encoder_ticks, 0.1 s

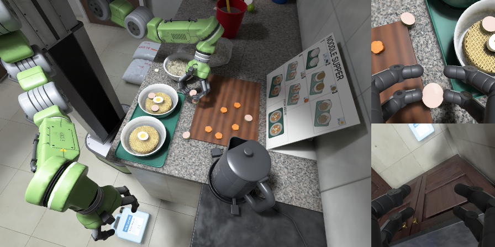R joints 28 0 75 40 133 133 30, 534 -424 915, 16 -5 -99, 28 96 0, 59, tips 18 -38 147, 18 37 147, -18 37 147, -18 -37 147. L joints 0 -12 78 41 81 -134 55, 513 72 882, -2 -49 -87, -100 7 -1, 23, tips 18 20 130, 18 -20 131, -18 -21 132, -18 21 131. Torso joints 660. Base. Camera 714 -385 1488, -23 46 -86, 89 45 1
2362,2043,2903,2503,3564,3558,2393,59,18,-38,147,18,37,147,-18,37,147,-18,-37,147,2045,1915,2935,2513,2966,518,2672,23,18,20,130,18,-20,131,-18,-21,132,-18,21,131,660,0,0,2048

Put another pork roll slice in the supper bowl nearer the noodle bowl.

2362,2043,2903,2504,3565,3557,2393,60,18,-38,147,18,38,147,-18,38,147,-18,-38,147,2012,1878,2979,2498,3005,448,2653,23,18,20,130,18,-19,131,-18,-18,130,-18,18,130,660,0,0,2048
